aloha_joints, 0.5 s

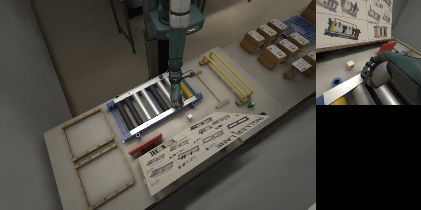R joints 15 44 132 -37 38, 516 -91 82, 26 31 -91, 71 -71 -4, 15, tips 8 32 123, 26 64 124, 6 60 120. Torso joints 742. Base. Camera 871 -325 902, -43 11 -90, 31 95 -3
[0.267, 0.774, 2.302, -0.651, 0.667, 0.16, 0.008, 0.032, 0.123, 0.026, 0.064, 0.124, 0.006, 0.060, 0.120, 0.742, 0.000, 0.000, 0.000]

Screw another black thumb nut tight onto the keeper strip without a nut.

[0.268, 0.780, 2.296, -0.661, 0.673, 0.45, 0.022, 0.017, 0.124, 0.023, 0.074, 0.125, 0.005, 0.073, 0.123, 0.742, 0.000, 0.000, 0.000]
